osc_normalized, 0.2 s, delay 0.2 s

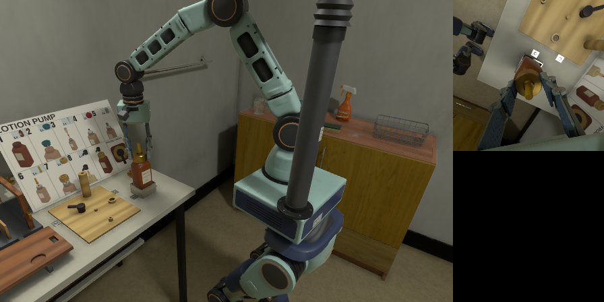R 476 236 167, 0 0 -100, 62 79 0, 48. Camera -319 672 622, 59 -67 -45, -73 -68 4

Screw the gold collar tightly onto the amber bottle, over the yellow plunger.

[0.000, 0.001, 0.000, 0.004, -0.005, -0.606, 0.48]
